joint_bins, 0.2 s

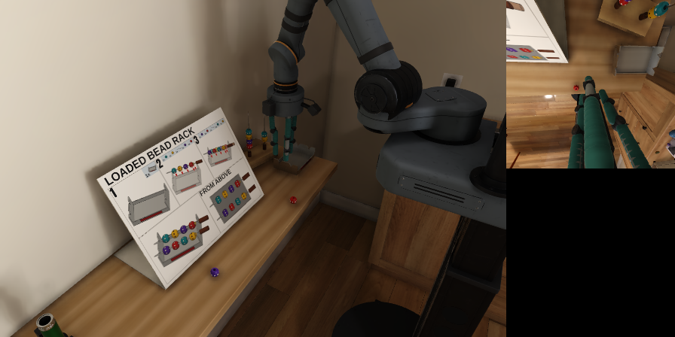R joints -43 57 31 130 -6 22 -62, 451 34 139, 0 0 -100, 68 -73 0, 36. Torso joints 888. Base. Camera 17 854 724, 45 -68 -57, -84 -54 -2

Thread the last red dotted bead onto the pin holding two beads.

109 142 146 145 136 87 145 71 128 128 128 128
